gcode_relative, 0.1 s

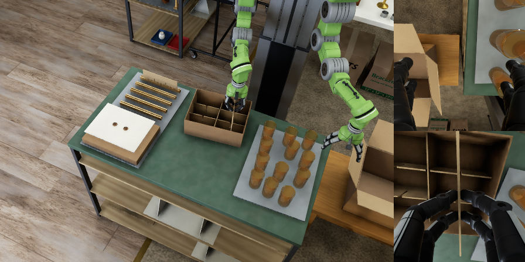R 440 -80 158, -1 0 -100, -28 96 0, 0, tips 18 -8 146, 18 8 146, -18 7 147, -18 -8 147. L 482 426 177, 0 0 -100, 0 -100 0, 126, tips 18 74 147, 18 -74 147, -18 -74 147, -18 74 147. Base. Camera 1588 208 1482, -56 -23 -79, -42 91 3

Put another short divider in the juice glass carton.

T1 G91 G1 X-0.1 Y0.0 Z-4.8 A0.0 B0.1 C-2.2 S0.4
